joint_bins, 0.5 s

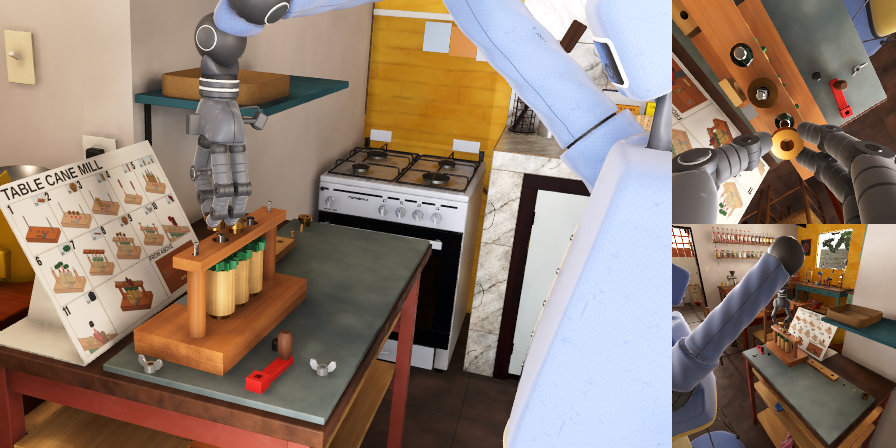R joints 134 2 -107 93 -68 43 29, 652 216 236, -2 5 -100, -91 41 4, 24, tips 0 -23 175, 15 23 177, -15 23 177. Torso joints 510. Base. Camera -29 1018 573, 47 -82 -32, -85 -52 6

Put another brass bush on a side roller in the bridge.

128 130 128 132 128 125 129 16 128 128 128 128 128 128 128 128 128 128 128 128 128
